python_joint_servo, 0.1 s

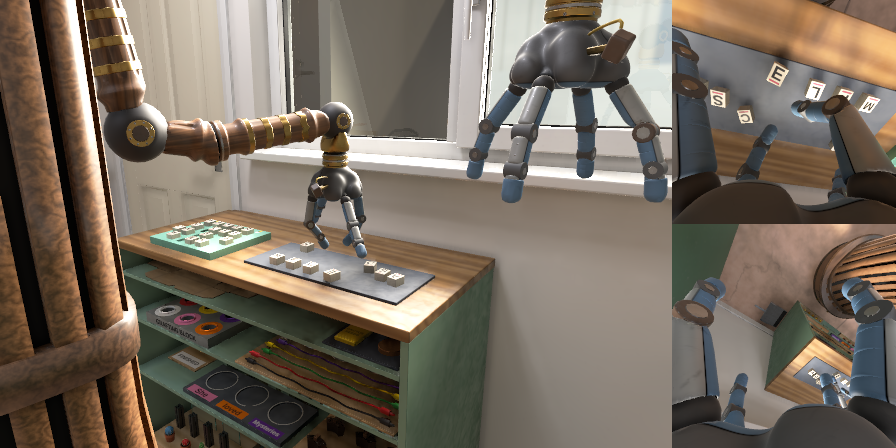R joints 87 87 -121 132 66 -70 -40, 416 -417 319, 0 0 -100, 0 100 0, 195, tips 0 -110 179, 109 0 179, 0 109 179, -109 0 179. L joints -26 3 12 94 -1 -97 -7, 545 124 87, 0 1 -100, -94 34 0, 36, tips 0 28 179, 141 0 162, 0 -28 179, -146 0 157. Torso joints 621. Base. Camera -180 -648 419, 66 70 -26, 73 -69 -1
right.servo_j([1.517, 1.514, -2.111, 2.300, 1.148, -1.220, -0.695])
right.gripper.move(0.195)
right.move_thumb(0.000, -0.110, 0.179)
right.move_index(0.109, 0.000, 0.179)
right.move_middle(0.000, 0.109, 0.179)
right.move_ring(-0.109, 0.000, 0.179)
left.servo_j([-0.448, 0.046, 0.209, 1.643, -0.017, -1.687, -0.115])
left.gripper.move(0.036)
left.move_thumb(0.000, 0.028, 0.179)
left.move_index(0.141, 0.000, 0.162)
left.move_middle(0.000, -0.028, 0.179)
left.move_ring(-0.146, 0.000, 0.157)
torso.move(0.621)
base.move(0.000, 0.000, 0.000)

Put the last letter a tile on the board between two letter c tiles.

right.servo_j([1.518, 1.514, -2.112, 2.300, 1.147, -1.219, -0.695])
left.servo_j([-0.580, 0.124, 0.249, 1.548, -0.032, -1.665, 0.118])
left.gripper.move(0.037)
left.move_thumb(0.000, 0.029, 0.179)
left.move_index(0.144, 0.000, 0.159)
left.move_ring(-0.147, 0.000, 0.157)
